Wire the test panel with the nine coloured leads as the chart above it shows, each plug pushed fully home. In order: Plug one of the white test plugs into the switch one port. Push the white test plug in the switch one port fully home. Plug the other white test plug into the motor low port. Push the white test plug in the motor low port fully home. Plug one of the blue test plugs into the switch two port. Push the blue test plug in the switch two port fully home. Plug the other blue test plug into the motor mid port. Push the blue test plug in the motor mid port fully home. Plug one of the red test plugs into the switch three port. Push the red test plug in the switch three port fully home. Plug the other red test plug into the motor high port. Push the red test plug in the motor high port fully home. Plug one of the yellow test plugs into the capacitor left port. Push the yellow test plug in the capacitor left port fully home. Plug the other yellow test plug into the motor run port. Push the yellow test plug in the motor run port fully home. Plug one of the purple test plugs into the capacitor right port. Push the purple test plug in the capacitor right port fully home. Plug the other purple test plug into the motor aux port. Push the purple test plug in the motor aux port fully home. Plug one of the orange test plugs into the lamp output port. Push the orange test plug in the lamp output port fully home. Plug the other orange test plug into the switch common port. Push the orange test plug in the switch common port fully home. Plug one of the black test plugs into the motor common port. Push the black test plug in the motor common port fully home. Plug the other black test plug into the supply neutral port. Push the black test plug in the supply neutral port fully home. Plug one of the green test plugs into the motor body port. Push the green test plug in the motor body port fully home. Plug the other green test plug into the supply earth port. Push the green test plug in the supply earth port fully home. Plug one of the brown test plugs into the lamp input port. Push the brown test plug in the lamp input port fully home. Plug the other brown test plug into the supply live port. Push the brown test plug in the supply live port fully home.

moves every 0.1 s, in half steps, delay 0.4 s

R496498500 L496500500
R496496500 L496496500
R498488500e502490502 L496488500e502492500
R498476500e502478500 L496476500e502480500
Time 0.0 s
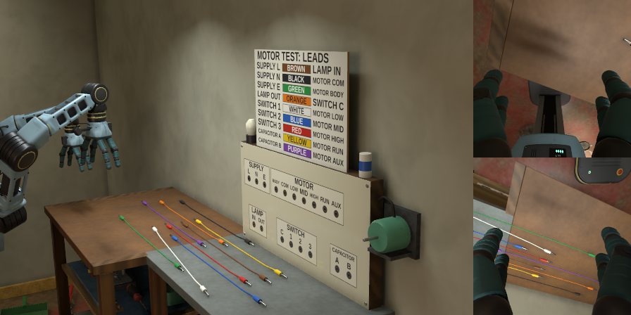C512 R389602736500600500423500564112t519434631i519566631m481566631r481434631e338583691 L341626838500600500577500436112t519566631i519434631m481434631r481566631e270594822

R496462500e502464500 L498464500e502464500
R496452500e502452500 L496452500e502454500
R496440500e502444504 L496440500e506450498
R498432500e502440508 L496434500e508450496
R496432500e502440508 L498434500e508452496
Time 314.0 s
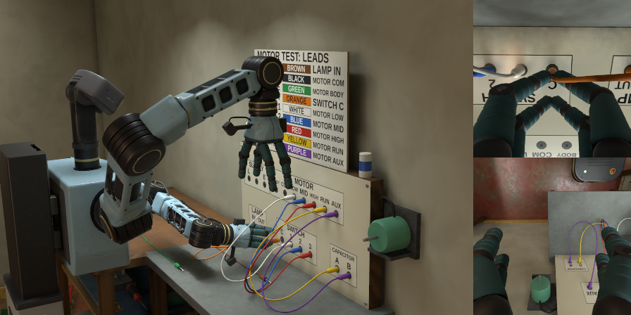C512 R513578565500600500454500589112t519434631i519566631m481566631r481434631e451552531 L521652687587521545454500589002t519509630i519492630m481494631r481505631e429629724

L519498515
Lt500488495i500519491m500520489r500480489
L513498512t500489495i500517491m500519489r500482489
L506500509t500495498i500508496m500509495r500492495
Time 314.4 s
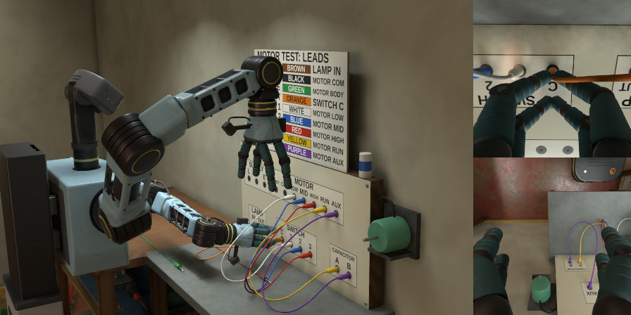C512 R513578565500600500454500589112t519434631i519566631m481566631r481434631e451552531 L524652688587522545454500589001t519509630i519492630m481494631r481505630e429629723

L499500504t500505500i500495500m500494499r500507499
L498500503t500509502i500489502m500487501r500513501
L496498502t499510502i500488502m500487501r500512501
Li500490502r500509501
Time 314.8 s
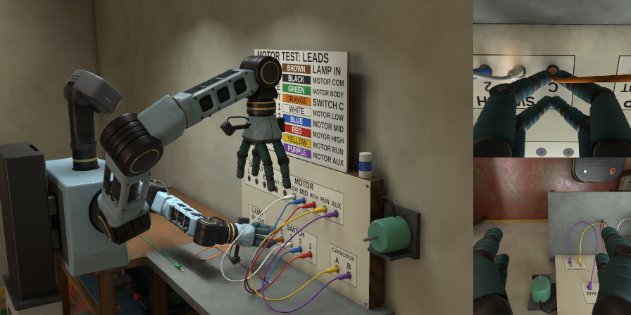C512 R513577565500600500454500589112t519434631i519566631m481566631r481434631e451552531 L524652688587522544455500589001t519510629i519492629m481495631r481505630e429629723

Lt500502500i500496500
Li500499500
Li500501500
L499500502
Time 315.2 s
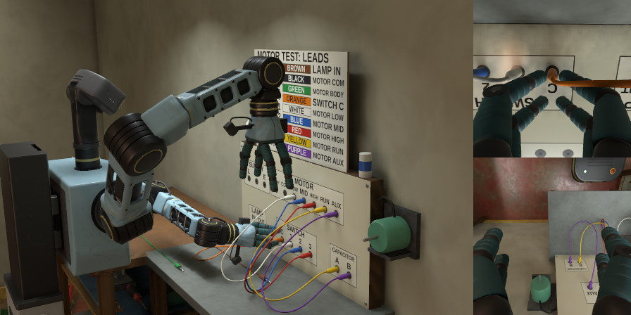C512 R514578565500600500454500589112t519434631i519566631m481566631r481434631e452552532 L524653689587522545454500589017t519517631i519484631m481485631r481515631e429629724

hold
L493498500
L488496496
L473490492498500503500
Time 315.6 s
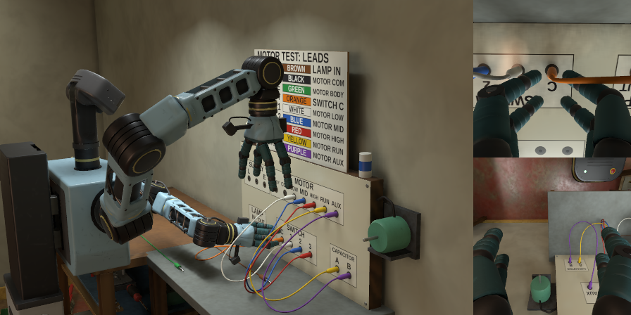C512 R513578565500600500454500589112t519434631i519566631m481566631r481434631e451552531 L524652689587521545454500589023t519519631i519480631m481481631r481519631e429629724

L457480490496500509500
L440466497490500520500e485480526
L428454505485500529500e478468539
L418444528482500537500
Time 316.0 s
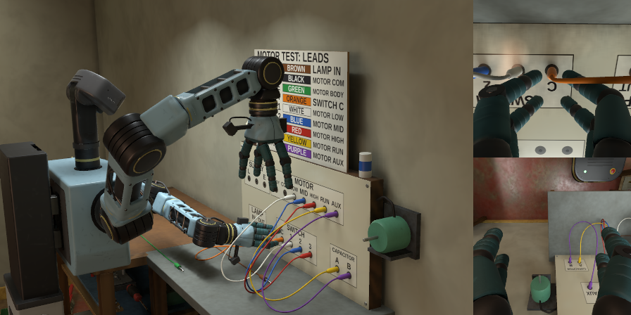C512 R514578565500600500454500589112t519434631i519566631m481566631r481434631e451552531 L523652688587521545454500589022t519519631i519481631m481481631r481519631e429629724

L414442550480502540500
L414444573482504537500
L415450591485506533500
L419464607488508529500
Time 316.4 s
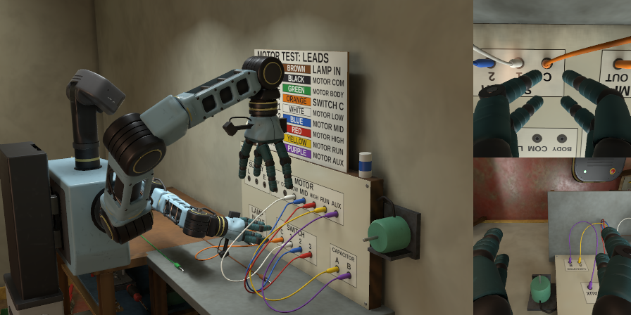C512 R514578565500600500454500589112t519434631i519566631m481566631r481434631e451552531 L515648688585531543455500589022t519519631i519481631m481481631r481519631e426626728

L425478619491508521500
L431494626493508515500
L436502630494508511500
L443512630497508508500
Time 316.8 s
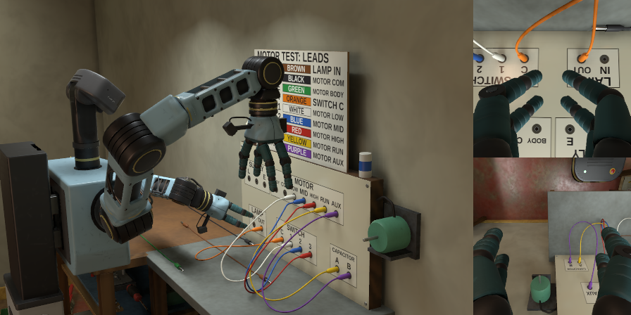C512 R513578565500600500454500589112t519434631i519566631m481566631r481434631e451552531 L501640698577552537457500590022t519519631i519481631m481481631r481519631e415620739

L453520628498508506500
L465530622499508504500
L477540616499510502500
L490546608500510500500
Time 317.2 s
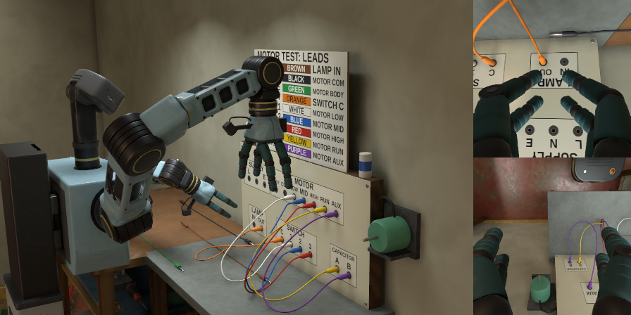C512 R513578565500600500454500589112t519434631i519566631m481566631r481434631e451552531 L489638717572562530461500592022t519519631i519481631m481481631r481519631e391613749

L500550598500508500500
L512550580500506500500
L521550561
L525542539
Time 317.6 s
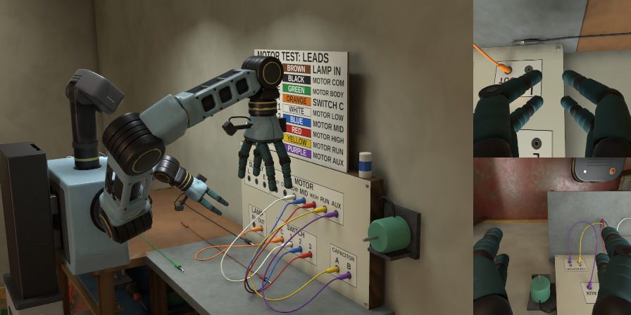C512 R513578565500600500454500589112t519434631i519566631m481566631r481434631e451552531 L483643738572564526466500594022t519519631i519481631m481481631r481519631e372608749

L522534524
L514520511
hold
hold
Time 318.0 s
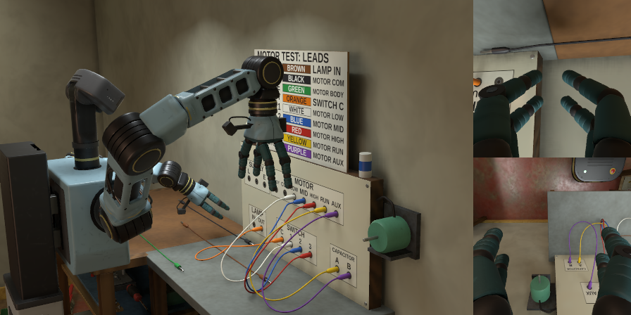C512 R513578566500600500454500589112t519434631i519566631m481566631r481434631e451552531 L485651752573564523470500595022t519519631i519481631m481481631r481519631e369608749

hold
hold
hold
hold
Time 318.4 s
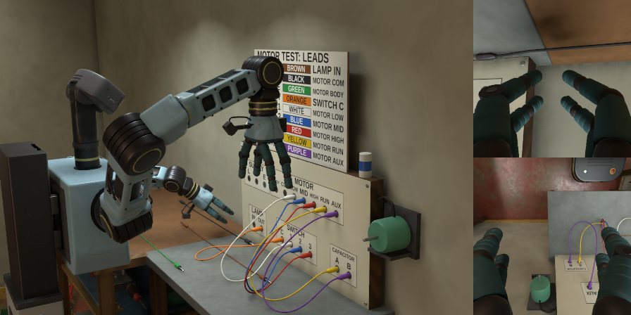C512 R513578566500600500454500589112t519434631i519566631m481566631r481434631e451552531 L488656756573565523470500595022t519519631i519481631m481481631r481519631e372610749

L501498498
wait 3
L508504503
L517510508
L532518514e533508503
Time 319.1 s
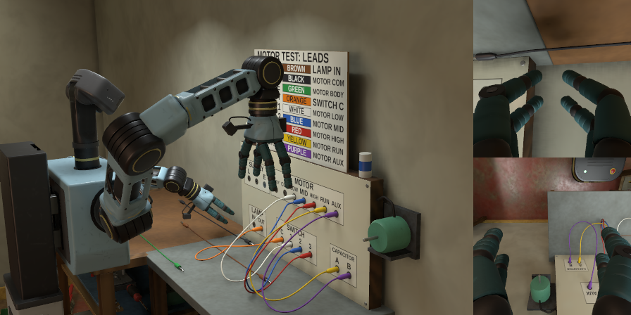C512 R513578565500600500454500589112t519434631i519566631m481566631r481434631e451552531 L488656756573564523470500595022t519519631i519481631m481481631r481519631e372611749

L542524517
L543530520
L535534517
L524534511
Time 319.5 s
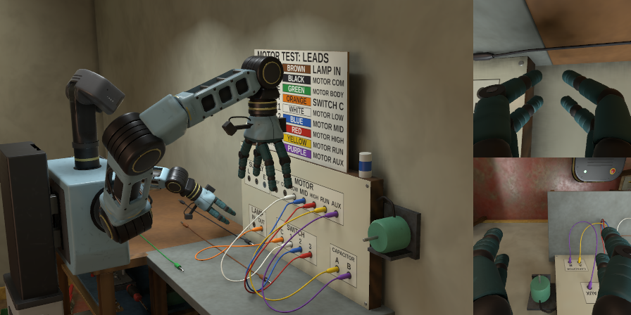C512 R513578565500600500454500589112t519434631i519566631m481566631r481434631e451552531 L490657756573565523470500595022t519519631i519481631m481481631r481519631e373611749

L512534504
L502528501
L494520498
L486510492
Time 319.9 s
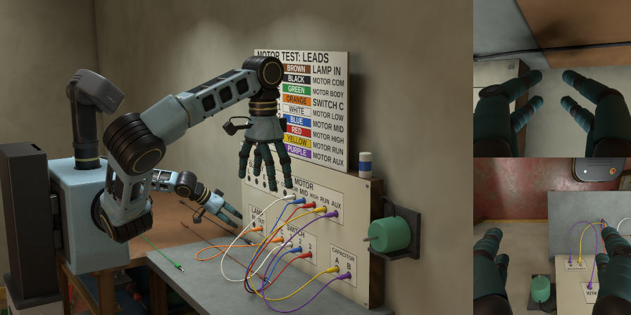C512 R513578566500600500454500589112t519434631i519566631m481566631r481434631e451552531 L497662760573565522470500596022t519519631i519481631m481481631r481519631e380614749

L478504486
L472500481
L469500474
L471500473
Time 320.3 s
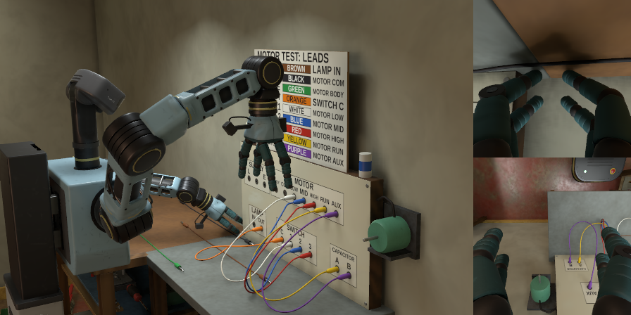C512 R513578565500600500454500589112t519434631i519566631m481566631r481434631e451552531 L498666760573564523470500595022t519519631i519481631m481481631r481519631e382616749

L474500468
L475500466t500500501
L477500465
L479500464
